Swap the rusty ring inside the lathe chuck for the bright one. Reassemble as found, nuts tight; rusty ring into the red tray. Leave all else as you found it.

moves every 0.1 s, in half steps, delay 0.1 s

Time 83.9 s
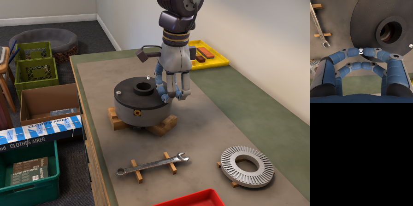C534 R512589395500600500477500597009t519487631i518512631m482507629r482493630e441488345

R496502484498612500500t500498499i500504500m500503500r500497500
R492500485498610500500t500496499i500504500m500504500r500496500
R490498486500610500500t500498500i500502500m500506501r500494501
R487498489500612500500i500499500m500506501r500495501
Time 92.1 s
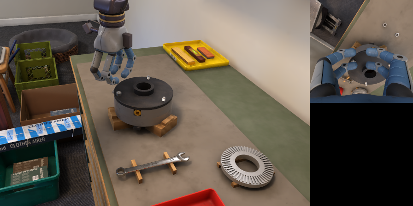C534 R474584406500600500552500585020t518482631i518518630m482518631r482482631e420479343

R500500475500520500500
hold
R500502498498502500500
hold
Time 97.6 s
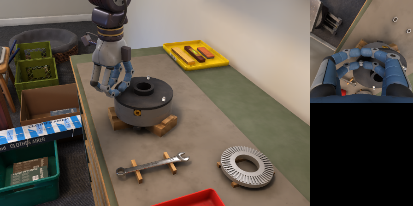C534 R474590401500600500541500591000t518492630i518506630m482511631r482487631e420479341

R500500482500390500500t500501499i500499499m500495497r500504498
R504500483500388500500m500495498
R506500484500390500500
R511500485500390500500
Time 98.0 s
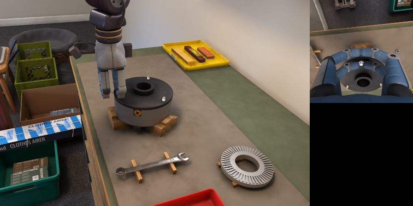C534 R474590397500600500461500592000t518493630i518506630m482511631r482487631e419478339

R514500488500390500500t500501500
R517500492500390500500
R517500494502396500500
R512500497502434500500t500499500i500501500m500497498r500502499
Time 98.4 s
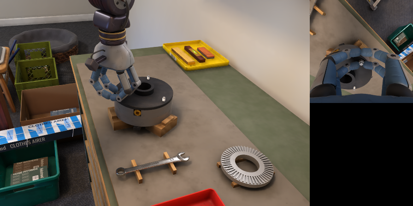C534 R476589395500600500406500533000t518493630i518506630m482511632r482488631e420478338

R504500499500484500500t500495501i500506501m500501499r500499500
R495500503498544500500t500492501i500509501m500504499r500497500
R489500507498590500500
R486500510500608500500
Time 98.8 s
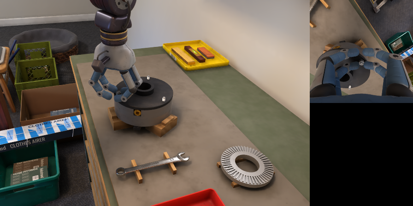C534 R476589395500600500407500538009t518487631i518512630m482513631r482486630e420478338

R486500512500610500500
R489500515500610500500
R494500516500612500500
R497500515498612500500
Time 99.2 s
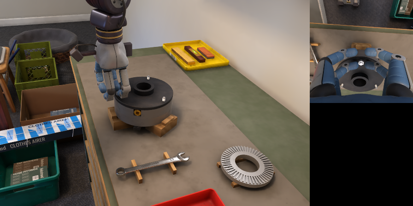C534 R474589398500600500466500594015t518485631i518515631m482515631r482485631e419478339

R500502516498610500500t500503500i500498500m500498500r500502500
R504502516500610500500t500507500i500495500m500495500r500505500
R506498515500604500500m500495500
R504498509500564500500i500495500m500495500r500502500
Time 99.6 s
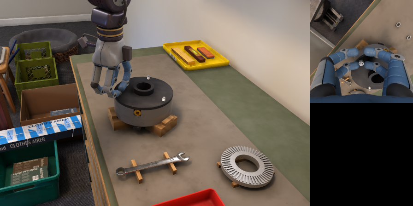C534 R474590401500600500546500589008t518489631i518513631m482513631r482487631e420479341

R501500504500522500500t500504500i500495500m500495500r500500499
Ri500495500m500499500
Rt500504500i500495500
R500502498500498500500t500500498i500498498m500496497r500504498
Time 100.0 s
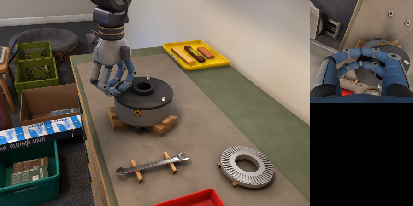C534 R475589402500600500562500578000t518493631i518508631m482510632r482487631e421479342

Rt500502497i500495496m500492496r500508497
Rt500500498i500498497m500495497r500504498
Ri500499499
R500500498500492500500r500504498
